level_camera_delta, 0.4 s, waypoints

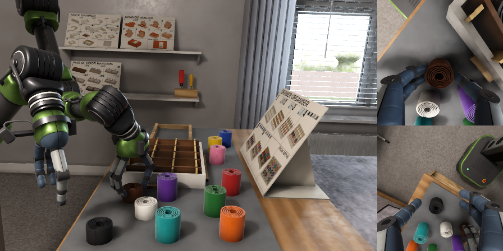R -250 278 587, -1 100 0, -61 0 79, 73, tips 0 -45 146, 12 44 146, -12 44 146. L -133 370 802, 0 100 0, 75 0 66, 51, tips 0 34 146, 12 -33 147, -12 -34 147. Base. Camera 415, 1 24 97, 100 -4 0

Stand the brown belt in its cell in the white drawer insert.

R500500500500500500501t500500500i500501500m500501500 L501482503500500500482t500475493i500518496m500518496 B500500500
